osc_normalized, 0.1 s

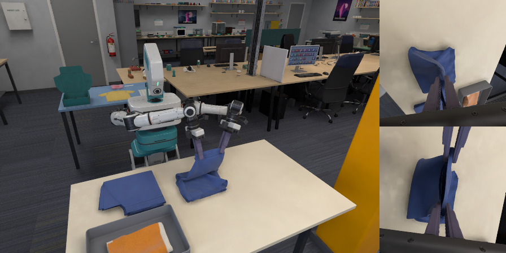R 517 120 950, 22 15 -96, 97 6 23, 11. L 508 251 952, 23 -44 -87, 97 6 23, 11. Base. Camera 1405 -305 1635, -82 34 -46, 37 93 1

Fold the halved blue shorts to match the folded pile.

[0.071, 0.001, -0.053, 0.022, -0.018, 0.007, 0.91, 0.068, 0.004, -0.051, 0.008, -0.021, 0.004, 0.92, 0.000, 0.000, 0.000]
